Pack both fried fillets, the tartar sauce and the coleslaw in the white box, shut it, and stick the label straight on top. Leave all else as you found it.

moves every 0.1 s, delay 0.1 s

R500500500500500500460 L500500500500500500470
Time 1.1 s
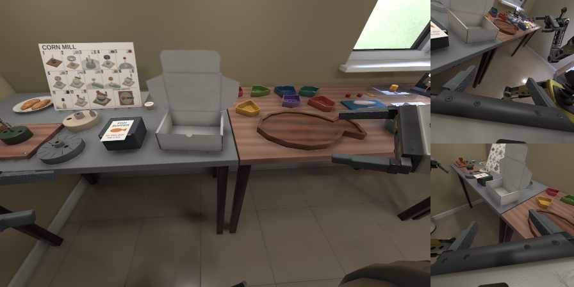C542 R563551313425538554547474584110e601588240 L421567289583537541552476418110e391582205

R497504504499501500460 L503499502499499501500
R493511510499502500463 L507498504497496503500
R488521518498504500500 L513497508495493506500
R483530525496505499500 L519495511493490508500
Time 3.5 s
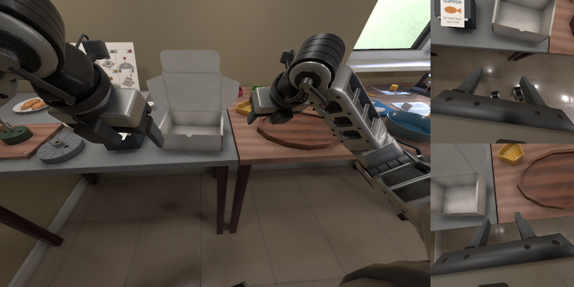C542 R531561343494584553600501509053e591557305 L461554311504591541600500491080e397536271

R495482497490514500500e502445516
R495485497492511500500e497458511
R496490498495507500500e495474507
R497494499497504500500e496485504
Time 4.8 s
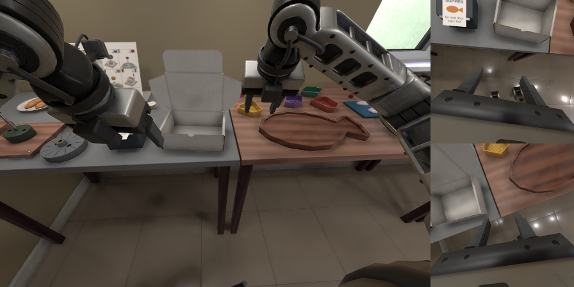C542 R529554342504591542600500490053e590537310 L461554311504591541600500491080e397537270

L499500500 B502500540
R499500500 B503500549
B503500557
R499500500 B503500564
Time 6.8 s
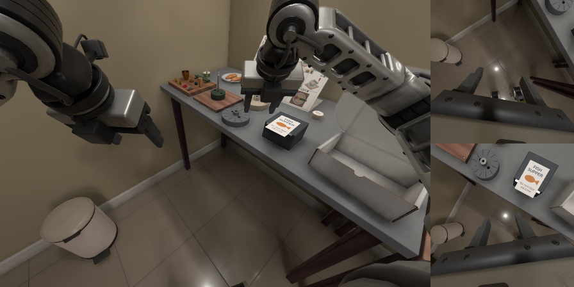C542 R529554342504591542600500490053e590537311 L461554311504591541600500491080e397537270

R501500500 L501500501 B501500504
R501500500 B506500500
B513500499
B522500499
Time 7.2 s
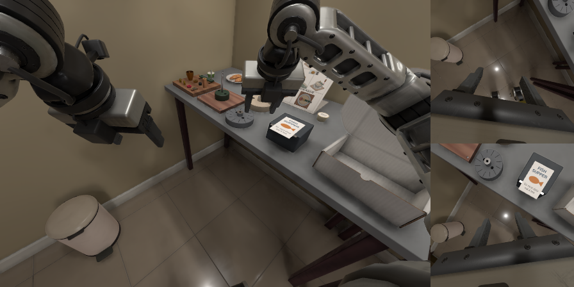C542 R529553342504591542600500490053e590537311 L461554311504591541600500491080e397537271

B529500499
B536500499
L500500500 B542500499
B548500499
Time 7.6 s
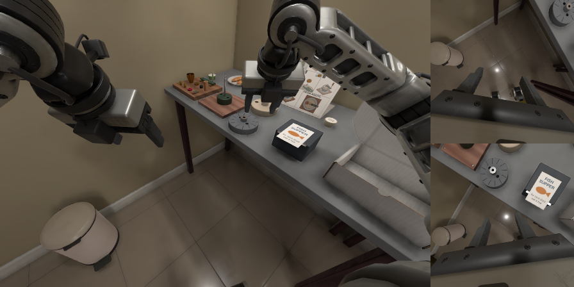C542 R529553342504591542600500490053e590537311 L461554311504591541600500491080e397537271

B553500499
B558500499
B563500499
B567500498
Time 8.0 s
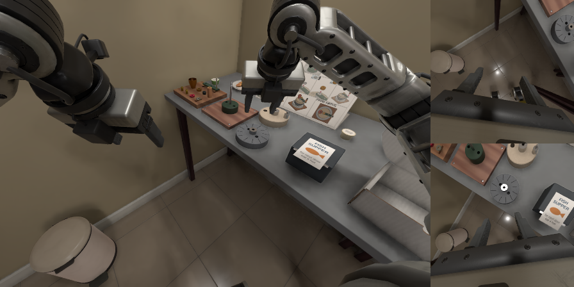C542 R529554342504591542600500490053e591537307 L461554311504591541600500491080e398537267

B569500498
B571500498
B572500499
B572500498
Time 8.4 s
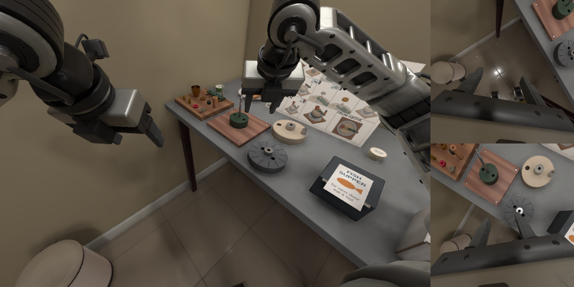C542 R529554342504591542600500490053e590537311 L461554311504591541600500491080e397537271

B572500498
B571500498
B569500499
B566500499
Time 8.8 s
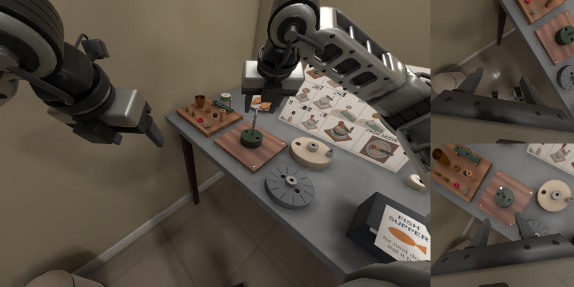C542 R529554342504591542600500490053e590537310 L461554311504591541600500491080e397537270

B562500498
B558500498
B554500499
B548500499
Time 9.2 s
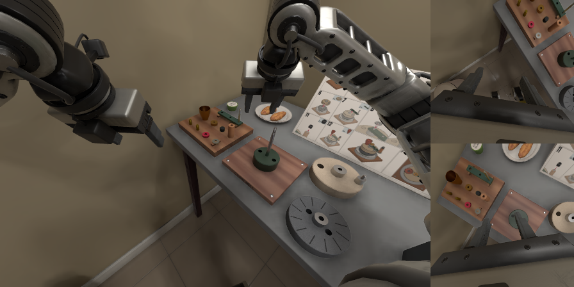C542 R529554342504591542600500490053e591537308 L461554311504591541600500491080e398537268

B542500499
B535500499
B528500499
B521500499
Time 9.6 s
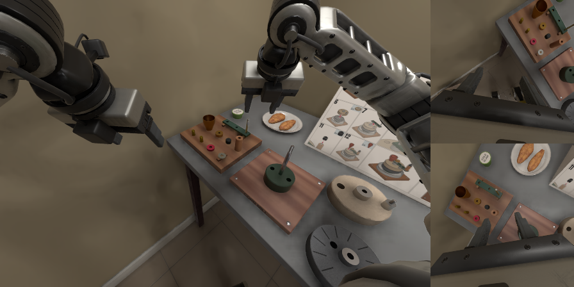C542 R529554342504591542600500490053e590537310 L461554311504591540600500491080e397537270

B514500500
hold
hold
hold
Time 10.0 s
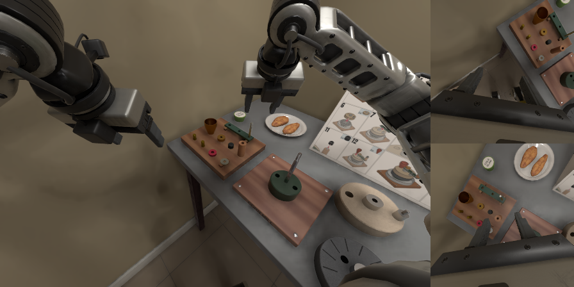C542 R529554342504591542600500490053e590537310 L461554311504591541600500491080e397537270

hold
hold
hold
hold
R507503506500503500503e507495496
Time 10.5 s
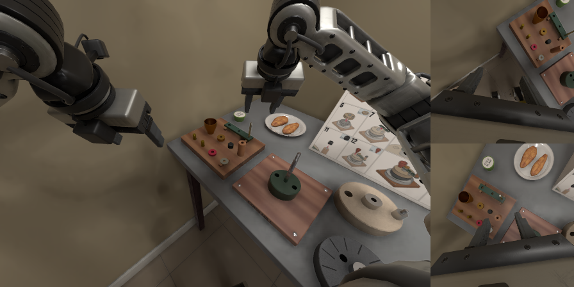C542 R529554342504591542600500490053e590537311 L461554311504591541600500491080e397537271

R515507513499507500500e512492493
R524511520499511501500e518489489
R531514526499514501500e519488487
R536515530498517501500e517494488
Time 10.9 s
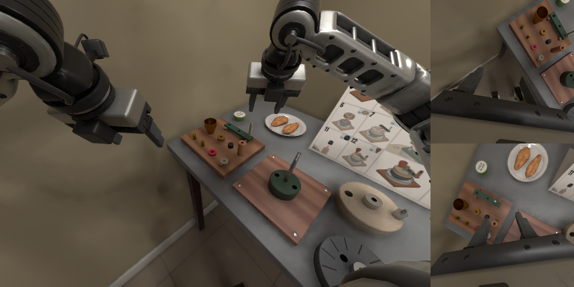C542 R536556348509591540598500478056e597532306 L461553311504591541600500491080e397536271

R537517531498517501500e510501492
R537518531499517501500e507505494
R537517531499517501500
R537516531499518501500
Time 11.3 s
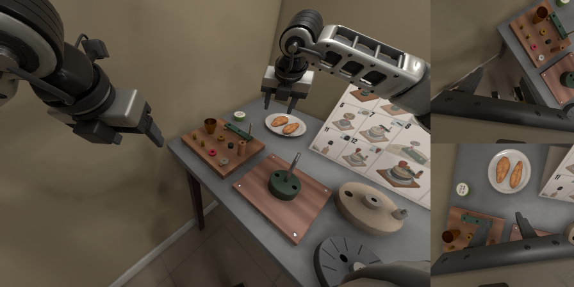C542 R552565361517592534589501454056e600534303 L461554311504591541600500491080e397537270

R537517531498518501500
R536516531498517501500
R533516529499516500500
R527513523499513500500
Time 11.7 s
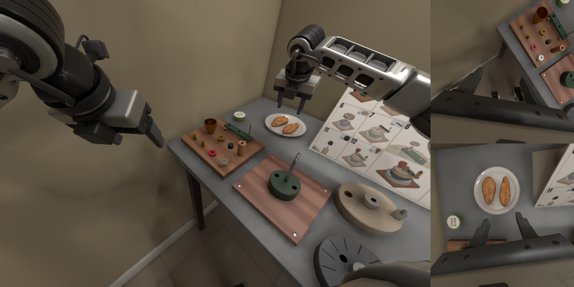C542 R568572375523594526574500433056e598536305 L461554311504591541600500491080e397537270

R520509517500510500500
R511505511500506500500
R505503506
R502501503501501500500
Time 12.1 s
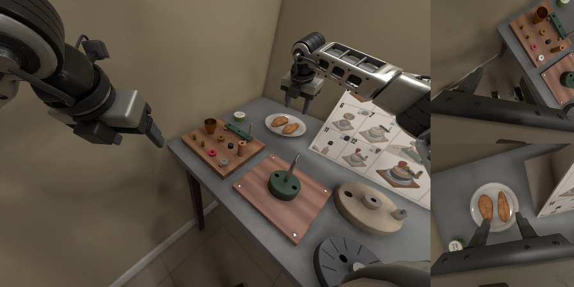C542 R576576381526594522565500424056e596536307 L461554311504591541600500491080e397537270

hold
R500499500500500500500
hold
hold
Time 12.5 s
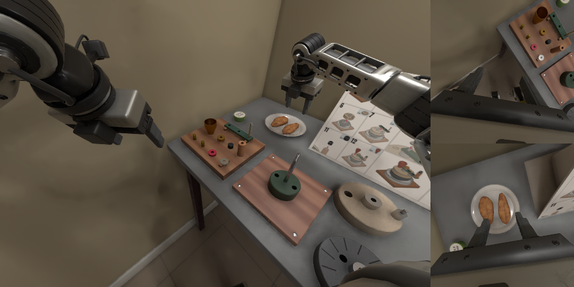C542 R576575382526594522564500423056e596536307 L461554311504591541600500491080e397537270

R500500500
R501502500500500500491
R502509501500501500500
R505519502500502500500
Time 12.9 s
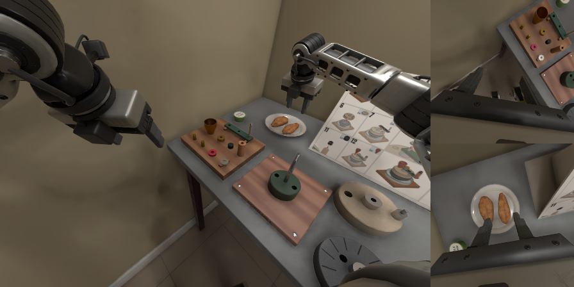C542 R576577382526594522564500423047e596537307 L461554311504591541600500491080e397537271

R507530503500503500500
R509537504500504500500
R507535503
R505528503500501500500
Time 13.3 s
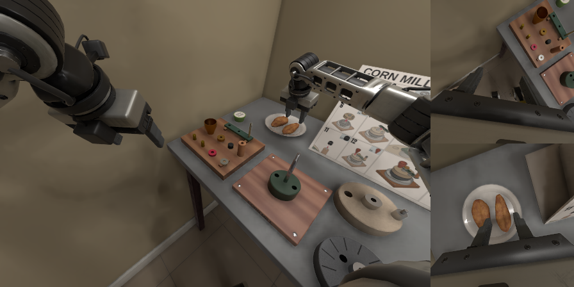C542 R580591383527594520560500420047e595542307 L461554311504591541600500491080e397537270

R503522502
R502518502
R502513501
R501508501
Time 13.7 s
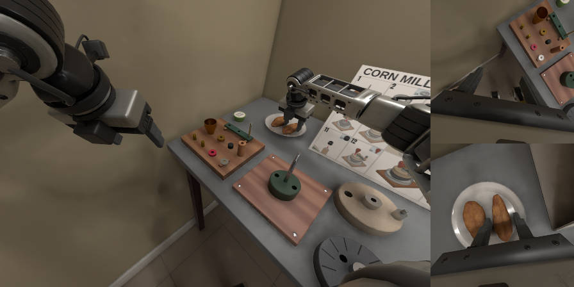C542 R581599384527594520560500420047e595544307 L461554311504591541600500491080e397537270

hold
R500501500
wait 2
R500501500500500500482
hold
